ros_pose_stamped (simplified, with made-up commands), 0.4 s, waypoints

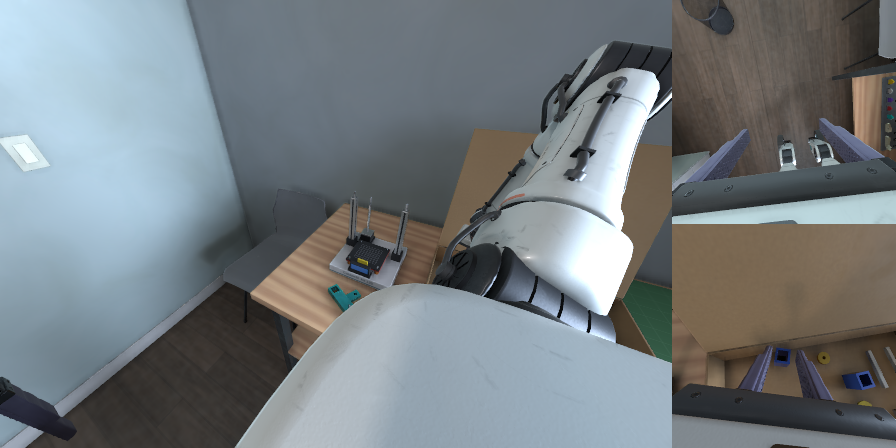R -26 -767 84, -18 -54 -82, -95 30 1, 44. L 479 95 192, 0 0 -100, 0 -100 0, 128. Base. Head -60 34. Camera 114 -77 591, 41 -72 -57, -87 -50 0
right_pose: {position: {x: -0.0261, y: -0.7673, z: 0.0841}, orientation: {x: 0.565, y: -0.769, z: 0.175, w: 0.243}}
right_gripper: {position: 0.0440}
left_pose: {position: {x: 0.4793, y: 0.0947, z: 0.1920}, orientation: {x: 1.000, y: 0.000, z: 0.000, w: 0.000}}
left_gripper: {position: 0.1280}
base: {forward: 0.0000, left: 0.0000, turn_left: 0.000}
head: {pan: -1.051, tilt: 0.601}

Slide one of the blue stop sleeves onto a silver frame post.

right_pose: {position: {x: -0.0266, y: -0.7656, z: 0.0331}, orientation: {x: 0.566, y: -0.765, z: 0.174, w: 0.255}}
left_pose: {position: {x: 0.4791, y: 0.0947, z: 0.1921}, orientation: {x: 1.000, y: 0.000, z: 0.000, w: 0.000}}
base: {forward: -0.0002, left: 0.0000, turn_left: 0.000}
head: {pan: -1.049, tilt: 0.601}
